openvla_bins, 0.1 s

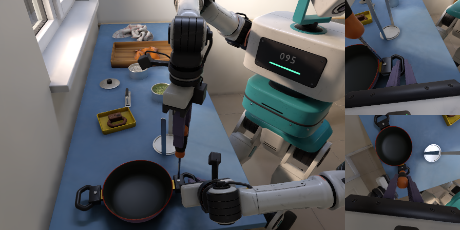R 21 55 605, -3 77 63, 36 -58 73, 28. L 66 202 734, -13 11 99, 99 -9 14, 13. Base. Camera 660, 2 -78 -63

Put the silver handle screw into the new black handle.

127 128 128 130 93 100 37 128 128 128 128 128 128 1 128 128 128
